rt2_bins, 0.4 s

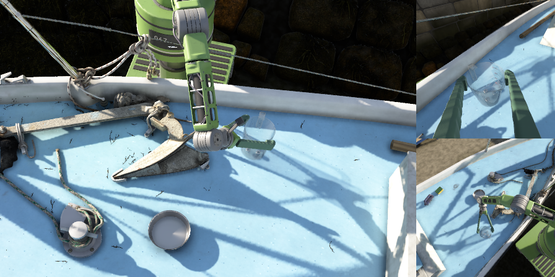R 554 457 132, -63 49 -60, 61 79 0, 123. Camera 1634 431 1747, -53 -8 -85, -22 97 5

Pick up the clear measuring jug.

0 128 128 128 128 128 128 3
